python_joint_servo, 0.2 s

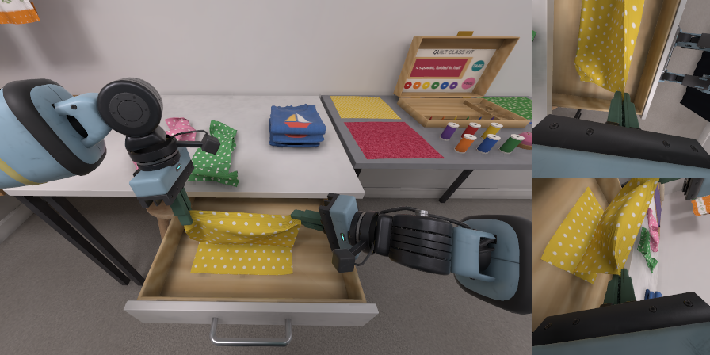R joints 102 55 -82 131 35 -33 -48, 507 -69 819, 54 72 -43, 25 35 90, 2. L joints 126 40 -81 105 105 -96 -23, 480 153 855, -16 -14 -98, -99 1 16, 2. Torso joints 266. Base. Head 0 42. Camera 240 0 1173, 74 0 -67, 0 -100 0
right.servo_j([1.777, 0.960, -1.430, 2.283, 0.604, -0.580, -0.834])
right.gripper.move(0.002)
left.servo_j([2.200, 0.703, -1.410, 1.840, 1.830, -1.670, -0.403])
left.gripper.move(0.002)
torso.move(0.266)
base.move(0.000, 0.000, 0.000)
head.move(0.000, 0.733)

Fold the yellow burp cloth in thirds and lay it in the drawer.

right.servo_j([1.786, 0.959, -1.466, 2.307, 0.630, -0.624, -0.860])
right.gripper.move(0.000)
left.servo_j([2.188, 0.725, -1.438, 1.894, 1.840, -1.639, -0.377])
left.gripper.move(0.000)
